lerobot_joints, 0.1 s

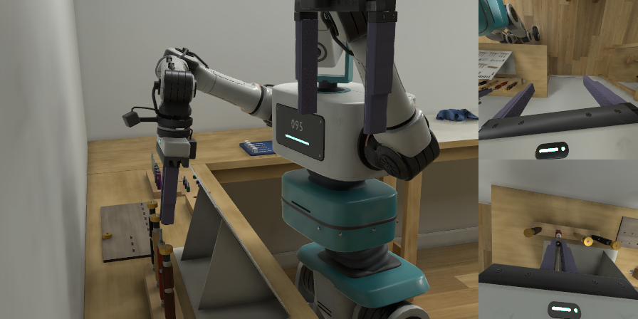R joints 115 5 -99 82 108 -87 -95, 465 26 234, 13 -3 -99, -19 -98 0, 13. L joints 150 4 112 46 29 115 128, 383 485 508, 0 0 -100, 0 100 0, 128. Torso joints 389. Base. Camera 770 1033 635, -41 -87 -27, -90 43 -2
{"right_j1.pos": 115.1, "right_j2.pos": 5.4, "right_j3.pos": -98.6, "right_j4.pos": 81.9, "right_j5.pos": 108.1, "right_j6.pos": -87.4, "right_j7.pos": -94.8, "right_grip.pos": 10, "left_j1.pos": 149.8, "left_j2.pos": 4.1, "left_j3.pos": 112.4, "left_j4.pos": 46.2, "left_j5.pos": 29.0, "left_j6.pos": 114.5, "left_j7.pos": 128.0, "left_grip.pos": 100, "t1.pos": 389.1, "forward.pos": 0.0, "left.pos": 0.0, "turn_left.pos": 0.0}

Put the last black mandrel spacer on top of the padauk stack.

{"right_j1.pos": 114.2, "right_j2.pos": 5.3, "right_j3.pos": -99.0, "right_j4.pos": 80.1, "right_j5.pos": 107.4, "right_j6.pos": -87.4, "right_j7.pos": -96.5, "right_grip.pos": 0, "left_j1.pos": 149.8, "left_j2.pos": 4.2, "left_j3.pos": 112.4, "left_j4.pos": 46.1, "left_j5.pos": 29.0, "left_j6.pos": 114.5, "left_j7.pos": 128.0, "left_grip.pos": 100, "t1.pos": 389.1, "forward.pos": -0.1, "left.pos": 0.0, "turn_left.pos": 0.0}
